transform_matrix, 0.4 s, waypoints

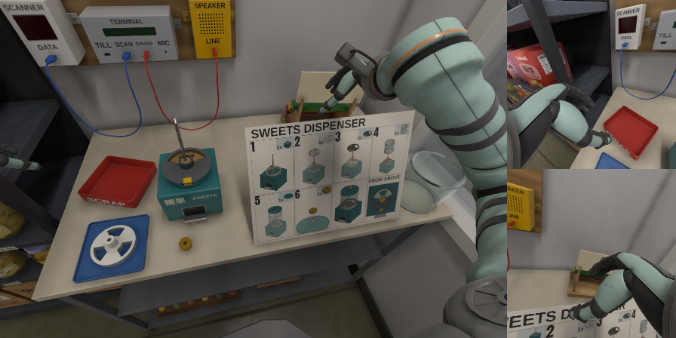R 466 -307 331, 43 29 -85, 73 -66 14, 60, tips 12 3 104, 18 75 105, 3 75 105. L 497 240 286, 40 -40 -82, -70 -71 0, 46, tips 13 -10 105, 18 -68 105, 3 -69 105. Base. Head -19 42. Camera 135 -28 569, 61 -24 -75, -32 -95 4
right matrix: 0.525 0.733 0.432 0.466 0.688 -0.665 0.292 -0.307 0.501 0.144 -0.853 0.331; gripper: 0.060; thumb: 0.012 0.003 0.104; index: 0.018 0.075 0.105; middle: 0.003 0.075 0.105
left matrix: 0.585 -0.704 0.404 0.497 -0.577 -0.710 -0.403 0.240 0.571 0.003 -0.821 0.286; gripper: 0.046; thumb: 0.013 -0.010 0.105; index: 0.018 -0.068 0.105; middle: 0.003 -0.069 0.105
base: 0.000 0.000 0.000
head: -0.332 0.733

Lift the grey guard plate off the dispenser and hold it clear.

right matrix: 0.426 0.843 0.328 0.510 0.743 -0.533 0.406 -0.166 0.517 0.071 -0.853 0.308; thumb: 0.012 0.004 0.104
left matrix: 0.584 -0.704 0.403 0.497 -0.576 -0.710 -0.405 0.240 0.571 0.004 -0.821 0.286; thumb: 0.012 -0.010 0.104; index: 0.018 -0.069 0.105; middle: 0.004 -0.069 0.105
head: -0.329 0.733
